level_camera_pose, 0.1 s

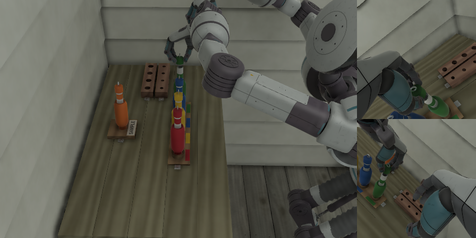R 109 888 1901, 0 100 0, -97 0 -23, 60, tips 21 18 153, 34 98 154, 9 98 154. L 3 959 1719, -1 100 0, 99 1 -14, 24, tips 21 -35 153, 34 -80 154, 9 -80 154. Base. Camera 1240, 0 60 80, 100 0 0
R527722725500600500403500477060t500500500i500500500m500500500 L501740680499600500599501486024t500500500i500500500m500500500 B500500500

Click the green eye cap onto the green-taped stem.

L501741680499600500599501486009t503476492i498513496m500511495
